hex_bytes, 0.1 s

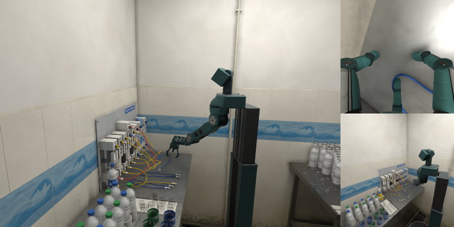R 32 822 2018, -16 94 31, -10 30 -95, 81, tips 0 -51 153, 39 22 152, -43 25 153. Base. Camera 849, 0 20 98, 100 -1 0

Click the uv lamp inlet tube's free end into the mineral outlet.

800800800800800800480800800800800800800800800800800800800
